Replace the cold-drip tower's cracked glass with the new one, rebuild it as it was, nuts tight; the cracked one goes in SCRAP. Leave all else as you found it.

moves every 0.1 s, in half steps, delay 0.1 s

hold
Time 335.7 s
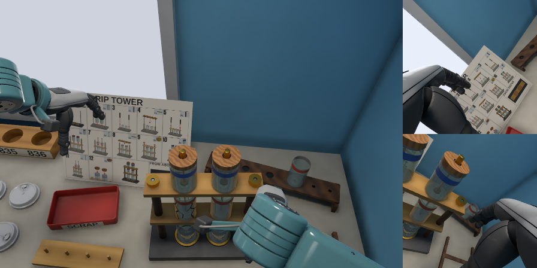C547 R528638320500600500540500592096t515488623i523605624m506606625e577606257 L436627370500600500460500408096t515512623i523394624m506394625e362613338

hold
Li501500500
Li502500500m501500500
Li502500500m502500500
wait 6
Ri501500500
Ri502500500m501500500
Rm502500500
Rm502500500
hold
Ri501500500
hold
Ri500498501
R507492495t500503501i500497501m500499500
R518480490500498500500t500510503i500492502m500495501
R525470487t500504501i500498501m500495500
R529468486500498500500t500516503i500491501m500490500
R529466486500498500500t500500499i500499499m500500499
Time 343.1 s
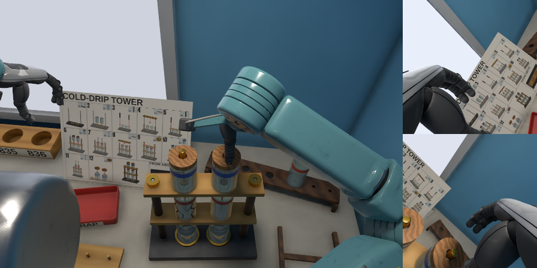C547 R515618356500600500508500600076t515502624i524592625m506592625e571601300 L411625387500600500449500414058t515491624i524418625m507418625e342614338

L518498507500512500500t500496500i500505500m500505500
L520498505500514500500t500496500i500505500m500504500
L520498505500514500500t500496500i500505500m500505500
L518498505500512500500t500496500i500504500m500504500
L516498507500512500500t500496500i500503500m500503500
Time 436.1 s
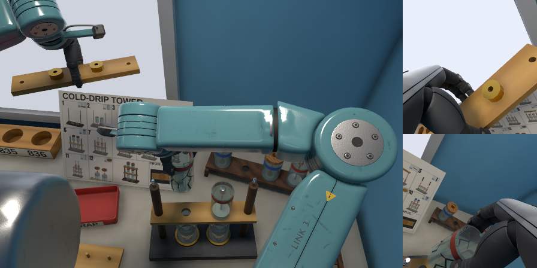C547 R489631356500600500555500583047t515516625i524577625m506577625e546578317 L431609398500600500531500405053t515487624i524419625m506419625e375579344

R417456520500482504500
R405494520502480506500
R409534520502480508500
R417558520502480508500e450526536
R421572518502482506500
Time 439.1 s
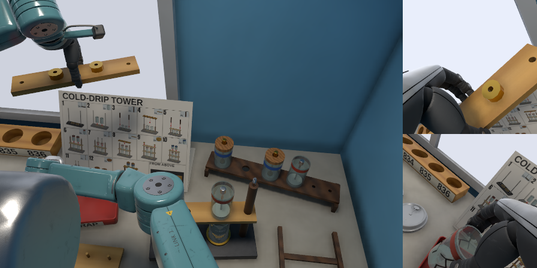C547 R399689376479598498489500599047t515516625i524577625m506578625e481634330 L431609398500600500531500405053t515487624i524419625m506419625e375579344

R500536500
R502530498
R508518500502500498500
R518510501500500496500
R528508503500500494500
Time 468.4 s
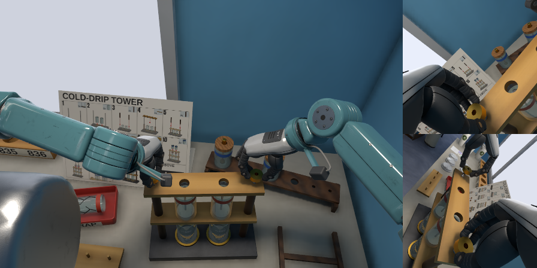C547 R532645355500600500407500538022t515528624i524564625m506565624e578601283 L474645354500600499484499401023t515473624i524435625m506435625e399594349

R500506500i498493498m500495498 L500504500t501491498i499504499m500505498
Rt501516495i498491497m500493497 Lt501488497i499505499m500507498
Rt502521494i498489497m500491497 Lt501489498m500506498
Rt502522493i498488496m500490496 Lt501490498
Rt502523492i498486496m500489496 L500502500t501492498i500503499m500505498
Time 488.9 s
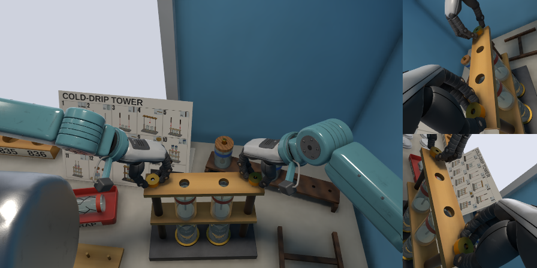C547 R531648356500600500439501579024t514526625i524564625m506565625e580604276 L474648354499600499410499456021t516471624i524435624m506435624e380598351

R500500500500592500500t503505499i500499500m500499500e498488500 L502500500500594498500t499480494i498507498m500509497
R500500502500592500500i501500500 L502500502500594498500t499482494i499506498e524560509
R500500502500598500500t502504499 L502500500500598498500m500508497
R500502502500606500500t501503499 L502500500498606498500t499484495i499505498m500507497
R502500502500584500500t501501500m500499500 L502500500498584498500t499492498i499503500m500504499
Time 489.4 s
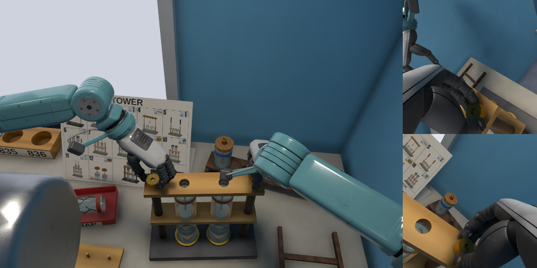C547 R531648356500600500520500598024t515526625i524565625m507566626e580601278 L474648354499600500408499539022t516472624i524435624m506435625e382610352

Rt500500501m500499500 L502500498500540498500t500501500i499500500m500501500
R502502500498482498500t500499500i499501500m500501500e505498486 L502500498502482500500i500499500m500499500
R502502498498428498500t500499500i499502500m500502500 L502500500500432502500t500501500i500498500m500498500
R502500498500402498500t500498499i500503500m500503499 L500500500500408500500t500501500i500497500m500497500
R502500500502400500500t500497500i500504500m500503500 L500500500500406498500t501502500m500497500
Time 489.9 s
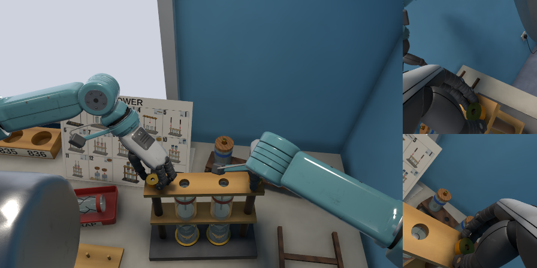C547 R531648356500600499513501599028t515524625i523566625m507567626e579599281 L474648354499600500406499535027t516475624i523433625m506433625e386612353

R500500502502404500500i500504500m500503500 L500498500500408498500
R500500500500404500500t500499500 L500498500498410498500i500501500
R502500500500404500500 L500500500498410500500t499501500i500500501m500499500e508472498
R502500500500402500500t500501500 L500500502498406500500i500499500
R500500500500398500500 L502500502500402500500i500498500
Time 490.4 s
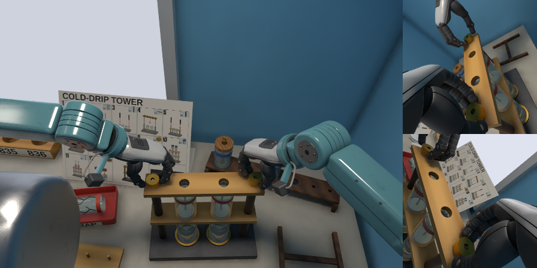C547 R531648356500600500432500574034t515522625i524570625m507571626e581604275 L474648354499600499411499455031t516476624i523431625m506430625e379603351

R498500500500394500500e479486569 L502500502500400500500m500499500
R498500500500390500500t500503500m500499500 L502500500500396500500
R498500500500386500500t500506499i500495500m500494499e462488590 L500498500500392500500t500496500i500503500m501504500
R498502498500386500500 L500500500500392500500e599474479
R498500500500416500500t500502500m500496500 L500500500502420500500t500496500m500504500e573470477
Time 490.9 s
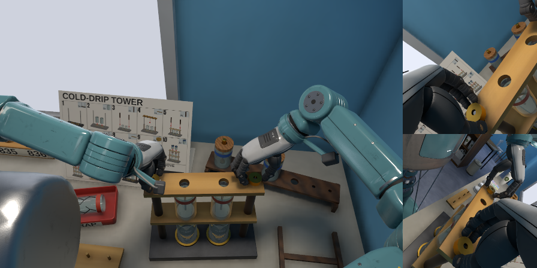C547 R531648356500600500401500484028t515525625i524568625m507568625e575601294 L474648354500600499484499401029t515475624i523431625m506432625e397597350

R498500500500462500500t501507498i500500499m500499499 Lt500501500m500499500
R500500500502520498500t501517495i499496498m499496498 L498500500500520500500t501493499i500501500m500503499
R500500500500574498500t502527491i499491497m499491496 L500500500498570500500t502483495i499506498m500507497
R498500498500604498500i499490497e542504412 L500500500498598500500t502474491i499510497m499511495
R498498498500614500500i499489497m500491496 L498500500500606500500t501476492m499510496
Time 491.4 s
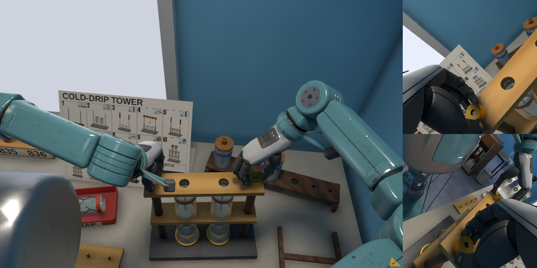C547 R532649356501600500400501501021t514529624i524565624m506564624e575601292 L474648354500600499468499405022t516472624i523435624m506435624e395594350

R496498500502612502500 L500498502500606498500t501476492i499509498m499511496
R498498500502608502500 L500498502500604498500
R498498500502604502500t505524492i498491498m500491497 L500498502500600498500t500477492
R496498502502600502500t505523492m500492497 L500500502500594498500
R496498502502596500500t505522493i498492498e501494480 L502500502500592498500
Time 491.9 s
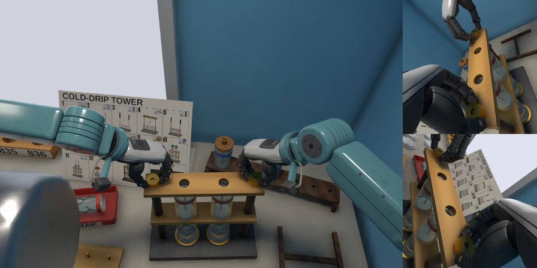C547 R532649355501600499437501577021t514528624i524565625m506564624e580604276 L474648354499600500409499459021t517471624i523435625m505435624e380601351

R496498502502594500500t505520494i499493498m500493498 L502500502500592498500
R498498502502594500500t505518495i499494498m500494498 L502498502498592498500t499478493m501510497
R498500502502600502500t505517495i499495498m500495498 L502498502498596498500
R496500502502608500500t504514496m500495498e475456571 L502500502500602498500t499481494i499507498m500508497e566524503
R498498504502584500500t502507499i499498500m500498500 L502500500500580498500t499491497i500503499m500504498
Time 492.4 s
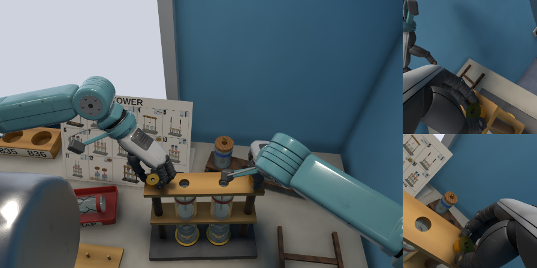C547 R532649355500600499520501598022t514528624i524565624m506565624e580601278 L474648354499600500409499541022t517472624i523435625m506435625e383611352

R498498504t499500500i500499500m500499500 Lt500500499i500499500m499500500
R498498502502480500500t500499500i500501500m500501500 L502500500500482500500t500501500m500499500
R498500502500428500500t501499500i500502500m500502500 L502500500500432500500t500501500i500498500m500498500e448478500
R498500500500402500500t501499500i500503500m500502500 L502498500500406500500t500501500i500498500m500498500
R500498500502400500500t500498500i500504501m500503500 L500498500500406498500t500501500i500497500m500497500
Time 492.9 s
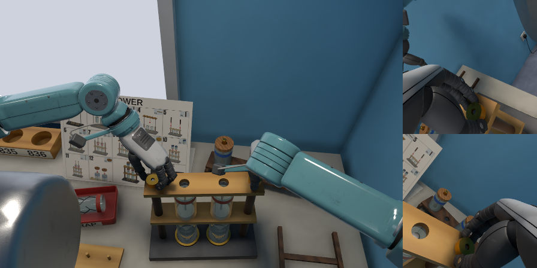C547 R531649356500600499513501599027t514525624i524567625m506567625e579599281 L474649354499600500407499536027t517475624i524433625m506433625e385611353

R502498500502404500500t500498499i500501500 L500500500500410498500i500498500
R502500502502404500500e500502492 L500500500498410498500t500501500i499500500m500499500
R500500502500404500500 L500500500498410498500i500501500e506472496
R500498500500402500500t500499500i500501500 L500500500498408500500t500501500i500500501
R500502498500398500500 L502500502500404500500t499501500i501499500m500499500
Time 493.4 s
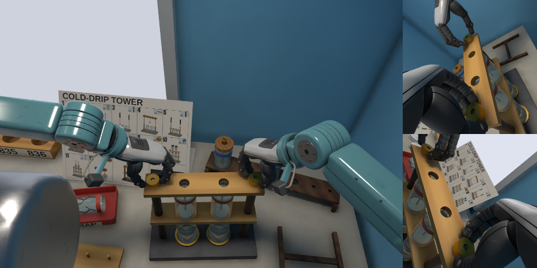C547 R531648356500600499432501573031t514523624i524568625m506570625e580602275 L474649354500600500410499456030t517476624i523432625m506431625e378599351

R500502500500394500500t501500501i500502501 L502500502500400500500i500498500
R498500500500390500500t501499501 L502498502500396500500i501500500
R498500500500386500500t501504500i500496500m500496500 L500498502500394500500t499496501i500503501m501504501
R498500500500386500500t501505500i500495500 L498500500500392500500i500504500e595486484
R498500500500414502500t500505500 L500500500502420500500i500504500
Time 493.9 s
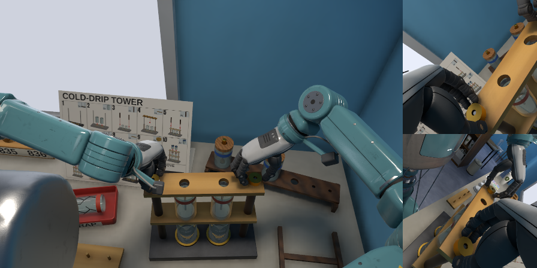C547 R531648356500600500401500483029t515524624i524568625m506568625e574601294 L474648354500600499482499402029t515475624i524432626m506432625e396594350

R500500500500460500500t500502500i500499500m500501500 L500500500502462502500t500497499i500502499m500500499
R500500498t501510498i500496499m500497499 Lt501496499i500501500m500501499
Rt502520494i499492497m500493497 Lm500501500
Rt502526491i498489496m499490496 Lt502494499m500501500
R500500500500528500500e513496475 L500500500498526498500t502485496i499506498m499505498e500500502
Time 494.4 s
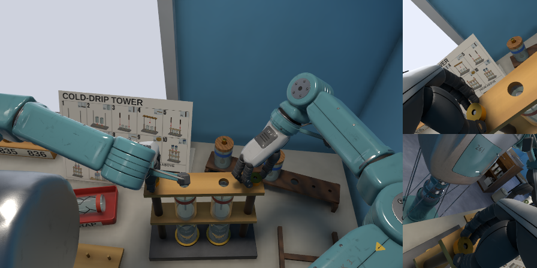C547 R531648356500600500410500457023t515527624i524565625m507564624e570601302 L474648354500600500509500400026t514475625i524434625m507434625e406593348

R498500500500574500500t503525492i498488497m499490497 L500500500498566498500t503476493i498510497m499509496
R498500500502604500500 L500500500500596498500
R498498500502614500500 L500500500500606498500t502479494m500509497e403518514
R500500500500612500500t503523493i499489497m500492497e530506411 L500500502500604500500t501480494m500508497
R500500500500608502500t502518495i499492498m500495498 L500498502500600500500t501482495
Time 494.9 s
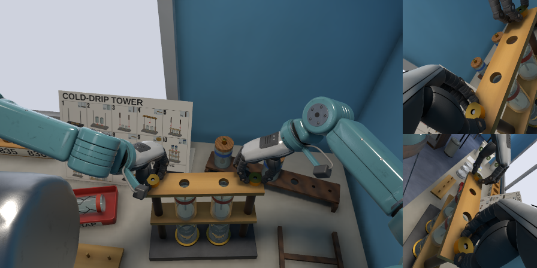C547 R531649356501600500405501531022t515527624i523564625m505563624e577602287 L474649354500600499444499417022t515472624i523435625m506436624e390595351

R500500500500602502500t502512497i500495498m501498499 L500498500500596498500t500484495i499507498m500506498
R498500500500598502500t502508498i500497499m501499500 L500500500500592498500t499486496m501505498
R498500502500596500500t502507499i500497499 L500500502500590498500t499487497i500506499m501505499
R498500500500596500500t502509498 L502500502500588498500t499488497i500505499m500504499
R500500500500596502500t503514497i499495499m500495499 L502500500500588498500t499489497
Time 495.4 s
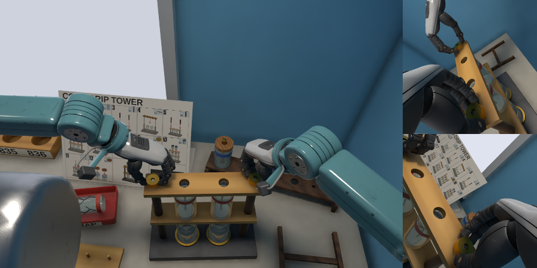C547 R531649356501600500466500594024t514526624i524565625m507565625e581604274 L474648354500600500401500488023t515473624i524435625m506435625e378603352

R500500500500602502500m500495498 L500500500500592500500t499490498i499503499m500503499
R500500502498608500500t504514497i499493499m499494498 L500500500500598500500t499493498i499502499m500502499
R498500502500584498500t502506499i499497499m500497499 L502500500500576500500t499497500i500501500m500501500
R498500502500540498500t500499500i500500499m500500501 L502500500500536500500t500500499i500501500m500501500
R500500500498482500500t500499500i500502500m500501500 L500500498502482500500t500501500i500499500m500499500e486488501
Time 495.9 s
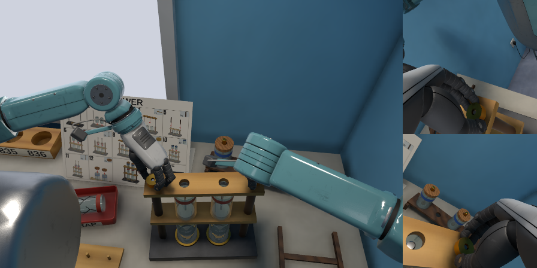C547 R531648356500600501544499590024t512526624i524565625m506565625e577598285 L474648354500600499418501557024t515474625i524435625m506435625e388613353

R500502500498428500500t501498500i500502500m500502500 L500500498502434502500t500501500i500499500m500498500
R500500500500402498500i500503500m500502499 L498500500500410502500t500501500i500497500m500497500
R502500500500400498500t500497500i500504500m500503500 L500500500500408500500t500503500i500497500m500496500
R502500500500404500500m500503500 L500500500500410498500i500497500
R502500500500404500500t500498500e500504492 L500500500498412498500i500498500
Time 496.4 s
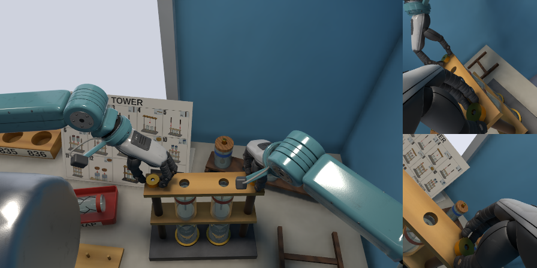C547 R531649356500600499469501595032t513523624i524569625m506569625e581604274 L474649354500600500401500490032t514477625i524431625m506431625e378604352

R500500502502404500500t501500500 L500500500498412500500t501500500i500498500m500499500e512476497
R500500502500402500500t502500500i500501500 L500500500500410500500m500499500
R500502500500400500500 L500500502500406500500
R500502498500394500500 L500500502500402500500
R498500498500388500500t501501500 L502500502500398500500t500498500i500501500
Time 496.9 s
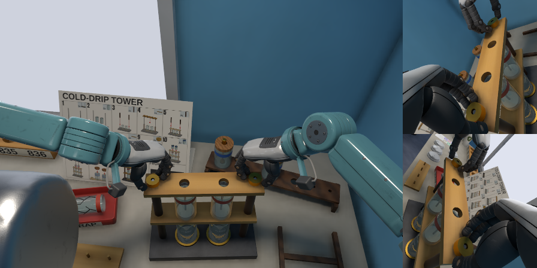C547 R531649356500600500406501535033t514522624i524571625m506570625e578602284 L474649354500600500441499419033t515478625i524429625m506429625e387598351

R498500500500386500500t501506500i500496500m500495500e462490594 L500500500500394500500t500494500i500505500m500505500e594476488
R498500500500386500500 L500498500500394500500
R500500500500416500500t500505500i500496500 L500498500500422500500t500498500i500502500m500502500
R498500500500462500500t500503499i499500500m500500499 Lt501493498i499501499m500501499
R498500500500520498500t500512497i499497499m500497498 L500500500500518500500t502485495i499505498m500504497
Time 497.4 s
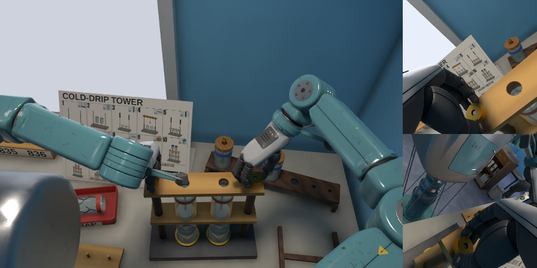C547 R531649356499600500409499459026t516526625i524567625m506566625e570601301 L474648354500600500509500400027t514475625i524433625m506433625e405595348

R498500500500572498500t501521494i499493498m500493497e533496440 L500500500500568500500t503476492i498509497m500508496e480500503
R500500500500604498500t502526491i499490497m500490496 L500500502500596500500t503476492i499510498m500508497
R498498500500614500500 L498498502500606498500t502476492i499510497m500509497
R498498500502612500500t504525491i499489497m499490497 L500498502500606498500e410522508
R498498500502608502500 L500500502500602500500
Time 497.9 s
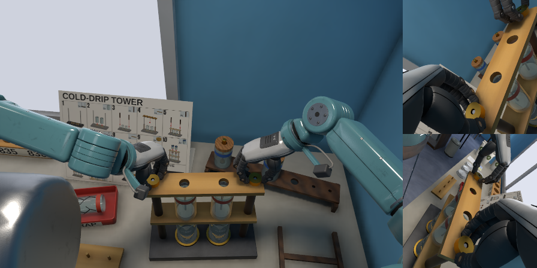C547 R532649356501600499405501531022t514528624i524565625m507564624e577602287 L474649354500600500444500417022t516472624i524435625m506435624e391597351

R496498500502604502500t504524492 L500500502498596498500
R496498500502600502500t504521493i498491498m500491497 L502498502498592498500
R496498502502598502500t504518495i498493498m500493498 L502498502500590498500
R496498502502596502500t504514496i499495498m500495498 L502500500500590498500
R496498502502596500500t504511497i499497499m500497499e493480522 L502498502500588498500t501478493i498509498m500508498
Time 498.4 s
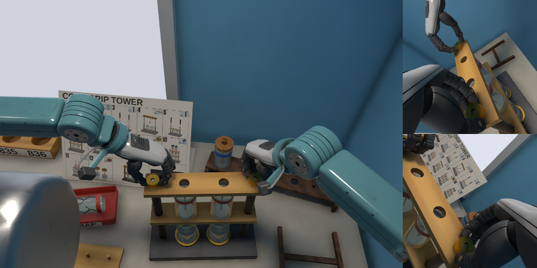C547 R532649355500600499466501594022t514528624i523565625m506564624e581604274 L474649354499600500401499487021t516471624i524435624m506435624e378604352

R496498502502600500500t504509498i500498499m500498499 L502498502498592498500
R498498502502608500500i499497500m500497499e475454569 L502500500498598498500t500480494i499508498m500507498
R498498502502584500500t501505499i500498500m500498500 L502500500500578498500t500490498i500504499m500503499
Rt499500500i500499500m500499500 Lt499500500i500500499m500500499
R498498502502480500500t500499500i500501500m500501500 L502500498500484500500t500501500i500499500m500499500
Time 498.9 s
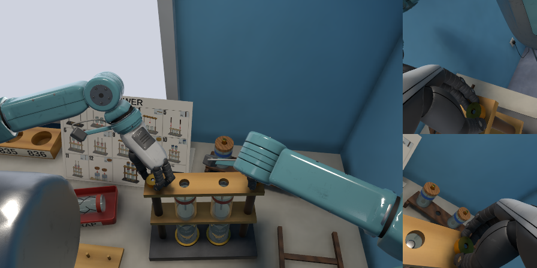C547 R532649356500600499544501590024t514527624i523566625m506565625e577597285 L474649354500600500418500558023t516472624i524435625m506435624e388613353

R498498500502428500500t501499500i500502500m500502500 L502500500500436502500t499501500i500499500m500498500e456480500
R498498500502402500500t501499500i500503500m500502500 L500500500500412500500t500501499i500498500m500498500
R500498500502400500500t500498500i500503500m500503500 L500498498500412498500t500502500i500497500m500497500
R500500500500404500500i500501500 L500498500498416498500m500499500
R500500500500404500500t500497500 L500500502498416500500t500501500i499500500e490452494
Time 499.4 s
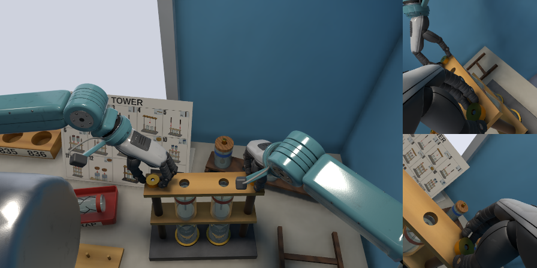C547 R531649356500600500478500598030t514524625i524569625m506568625e580603275 L474648354500600500400500501029t515476624i524432625m506432624e379608352

R502500500500404500500t500499500i500501500m500501500e498498510 L500500500498416500500t500501500i499500500m500499500
R502500500500402500500m500501500 L500500500500414500500t500501500i500499501
R500500500500398500500t501502500 L502500500500412500500t500499500m500499501
R498502500500394500500t501506500i500496501m501496501e479488571 L502500500500408500500t500495500i500504500m500503501
R498500500500390500500i500496500 L500498502500402500500i500505500
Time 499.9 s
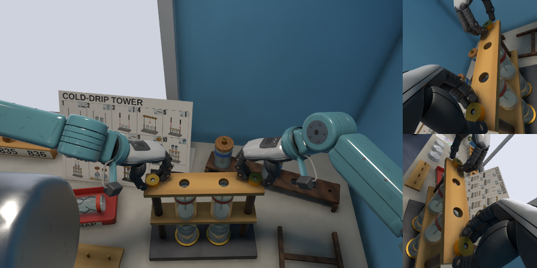C547 R531649356501600499410501544031t515523625i524570625m506570625e579603280 L474649354499600500428499430031t515476624i524430626m506431625e383597351

R498500500502416502500t500502500i500498500m500499500 L500498502500426498500t500499500i500502500m501500500
R496500500500458502500t500507498i500499499m500499498 L500498500502464498500t501493498i500503499m500502499
Rt501515496i499496498m499496497 L500500500t502483495i499507497m500506497
Rt502523493i499492498m499492497 Lt503474491i498511496m499511495
Rt502525491i499491497m500492497 Lm500509497
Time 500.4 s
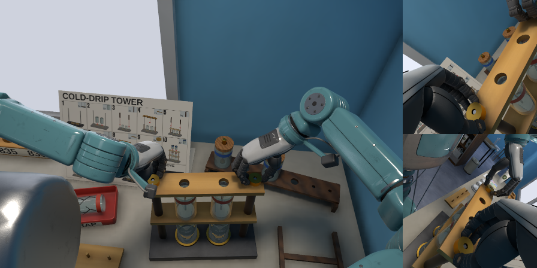C547 R531649356500600500400500497024t515527624i523566625m506565624e575602293 L474649354500600500464500407023t514473624i524435625m506435624e394594350

R498500500500530498500t502526491i499489497m500491497e509494474 L502500502498526500500t504475492i499511497m500509497
R498500500500574498500 L502500500498566500500i499511497
R498498500502602500500 L502498500498592500500e430520505
R498498500502608500500 L502500500500598500500t504476492
R498500500502604502500t503523493i498491498m500493498 L502500500500594498500t504480494i498509498m499507498
